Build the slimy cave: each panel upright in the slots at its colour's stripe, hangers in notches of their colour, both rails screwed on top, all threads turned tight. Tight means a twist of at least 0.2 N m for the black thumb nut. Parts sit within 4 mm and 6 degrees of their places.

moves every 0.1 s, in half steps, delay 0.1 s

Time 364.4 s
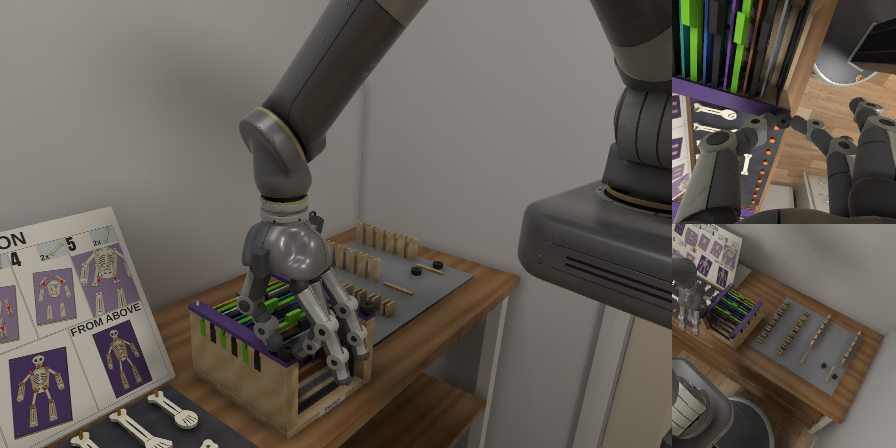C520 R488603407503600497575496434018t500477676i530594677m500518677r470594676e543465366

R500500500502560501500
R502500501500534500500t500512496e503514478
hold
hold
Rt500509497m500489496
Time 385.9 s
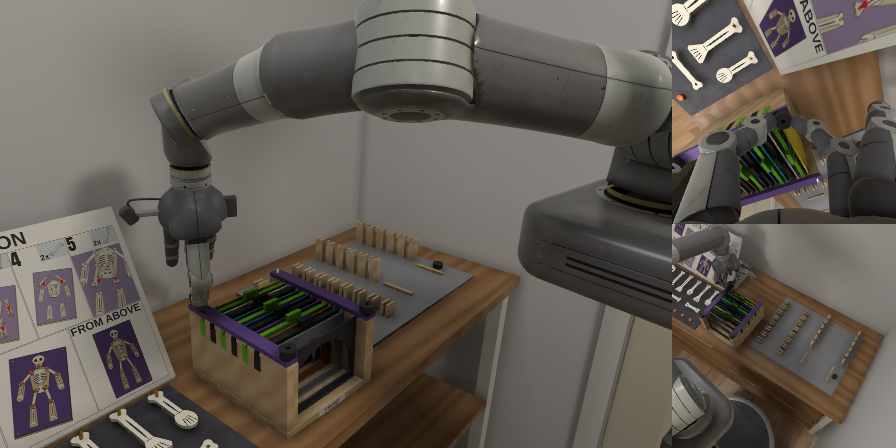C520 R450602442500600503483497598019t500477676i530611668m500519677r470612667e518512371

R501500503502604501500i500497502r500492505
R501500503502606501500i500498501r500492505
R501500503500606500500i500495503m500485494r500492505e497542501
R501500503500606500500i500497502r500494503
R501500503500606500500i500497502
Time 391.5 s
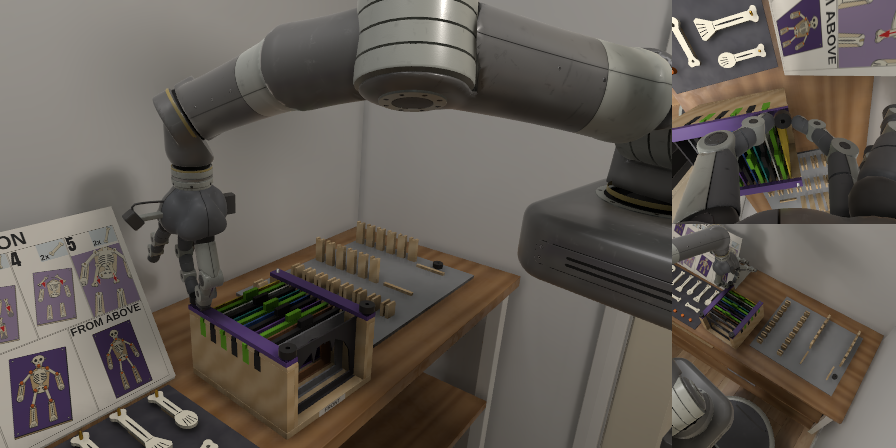C520 R450602442498600504451496587022t500475676i530623658m500520677r470623658e518506372

R500500500499580502500t500512496i500492506m500485494r500492506e498538489
R500498500499598502500i500492506r500492506
R499498502500604500500i500492506r500492506e499550491
R499498502500606500500i500492505r500492505
R499498502500606500500i500492505r500492505
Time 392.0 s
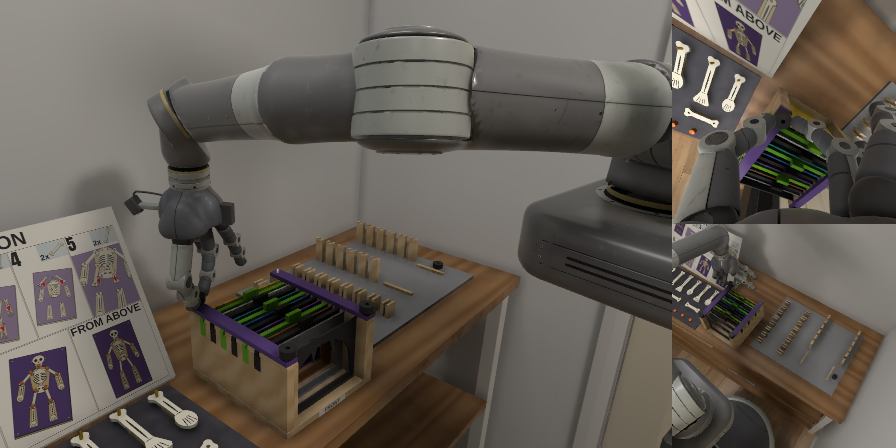C520 R450603442501600504538496592020t500476675i530611667m500519677r470611668e518518370

R499498502499606502500i500492505r500492505
R501498503499606502500i500492505r500492505
R501500503500606500500i500492505r500492505
R501498504500606500500i500492504r500493504e497550508
R501498504500606500500
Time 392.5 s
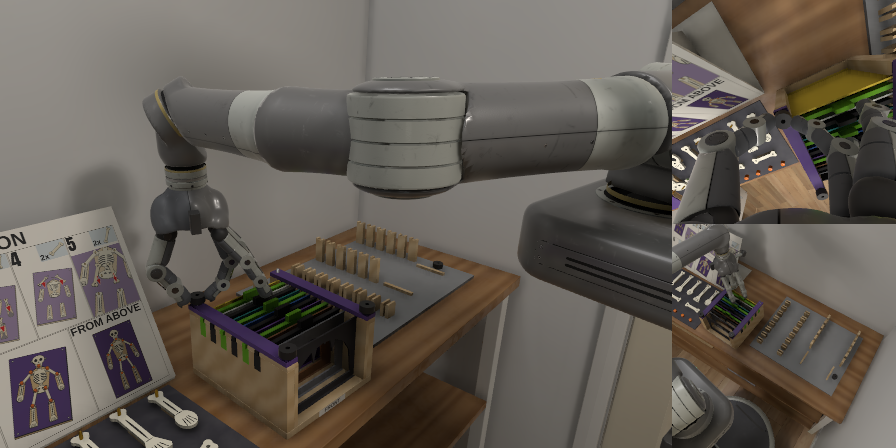C520 R450603441503600501598497517020t500476675i530599674m500519677r470599675e517528371

R501498503500606500500e499546510
R503498503499606502500i500497501
R503500503499606502500
R503498503498608499500e501534511
R503498503498608499500
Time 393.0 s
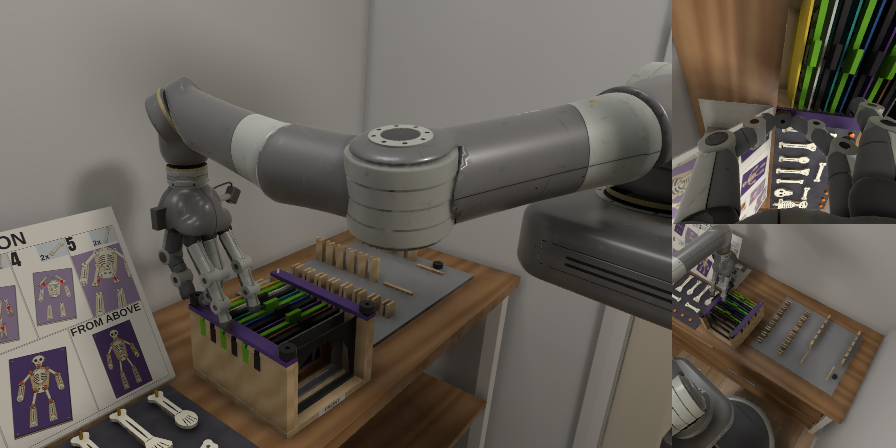C520 R449603441502600498567497425020t500476676i530594676m500519677r470597676e517539373

R503498503500602500500
R504498501500584500500e504534506
R504500501500562500500
R504498501500534500500
hold
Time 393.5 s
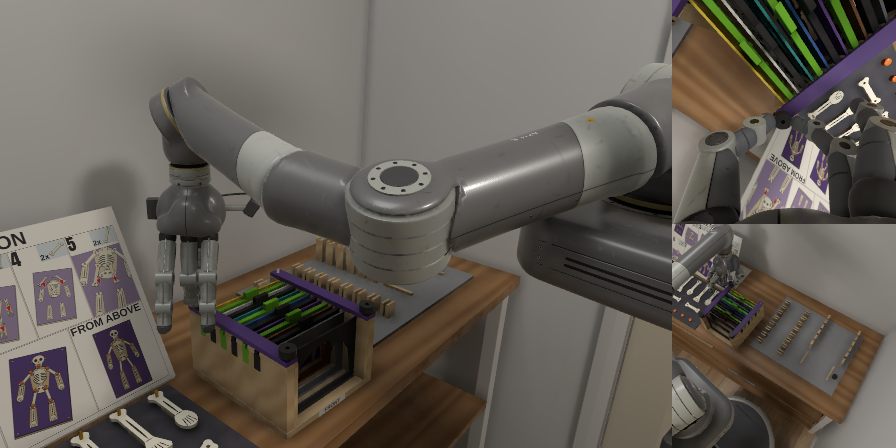C520 R449603441500600497505497400020t500476676i530594676m500519677r470597676e518547374

hold
R504498501500496500500t500509497m500489496
R504498501500494500500t500503499m500496499
R504498501500492500500t500499500m500501500
R504498501500484500500t500498500m500502500
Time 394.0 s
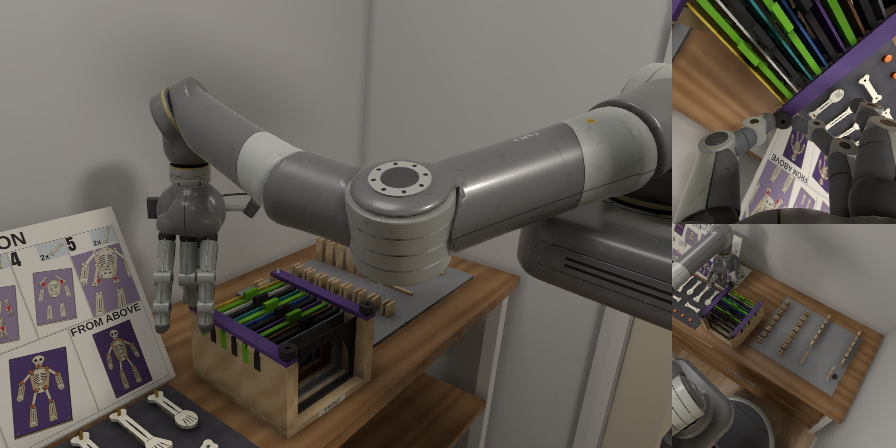C520 R449603441500600497507497400022t500475676i530594676m500520677r470597676e518546374

R504498501500464500500t500497500m500503500
R502500501500442500500t500497500
R502500501500418500500i500504498m500502500r500503498e494472498
R502498501500400500500i500515492m500503500r500515491
R500500500500392500500t500499500i500517491m500503501r500517490
